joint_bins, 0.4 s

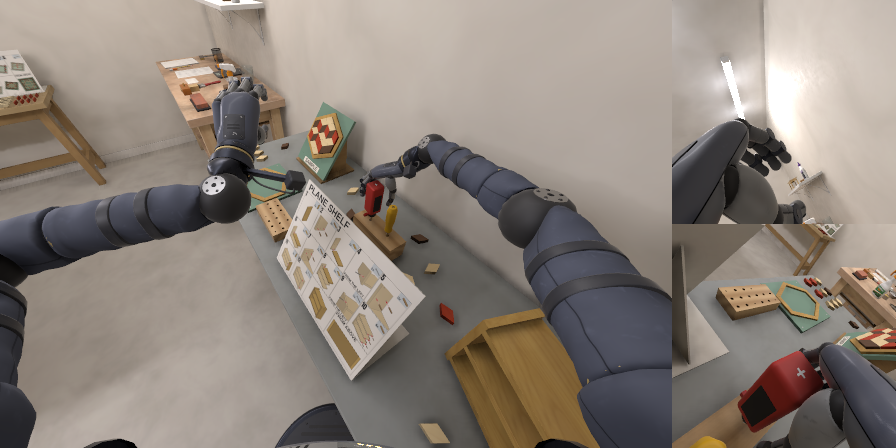R joints 80 18 -90 33 124 -58 -56, 715 -128 166, -6 10 -99, 51 86 5, 73, tips 15 3 124, 21 91 125, 4 90 125, -12 91 122, -27 91 109. L joints 78 48 -81 125 -23 -75 90, 615 146 471, 94 -1 -34, -34 0 -94, 42, tips 15 -19 124, 21 -75 125, 4 -75 125, -13 -75 121, -28 -77 110. Torso joints 779. Base. Head 0 47. Camera 130 0 670, 68 0 -73, 0 -100 0

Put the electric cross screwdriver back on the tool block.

153 139 118 149 132 120 150 193 128 128 128 128 128 128 128 128 128 128 128 128 128 128 128 128 128 128 128 128 128 128 111 128 128 128 128 128 128 128 128 128 128 128 128 128 128 128 128 128 128 128 128 128
